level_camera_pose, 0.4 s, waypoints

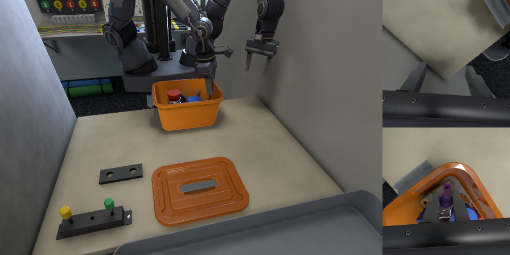R 82 399 713, 20 98 -6, -32 1 -95, 20. L 273 350 793, -1 100 0, -82 0 58, 65. Base. Camera 557, 1 64 77, 100 -1 0
R520600428520598494468501405020 L568588448499600500418500558065 B500500500

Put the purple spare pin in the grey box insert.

R520601428523597493469501405000
